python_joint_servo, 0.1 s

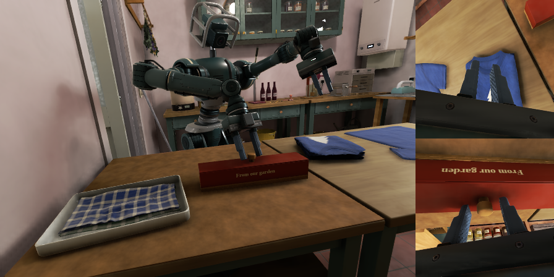R joints 92 60 -105 101 -118 62 65, 549 -341 904, 45 -13 -88, 27 96 0, 45. L joints 106 2 -100 57 -86 67 -18, 631 -48 1066, 43 -19 -88, -88 -30 -36, 18. Torso joints 385. Base. Camera 888 -768 1105, -76 60 -26, 64 77 -8
right.servo_j([1.599, 1.052, -1.836, 1.756, -2.054, 1.090, 1.143])
right.gripper.move(0.045)
left.servo_j([1.845, 0.040, -1.750, 1.002, -1.507, 1.162, -0.319])
left.gripper.move(0.018)
torso.move(0.385)
base.move(0.000, 0.000, 0.000)

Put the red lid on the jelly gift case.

right.servo_j([1.602, 1.053, -1.835, 1.757, -2.051, 1.093, 1.141])
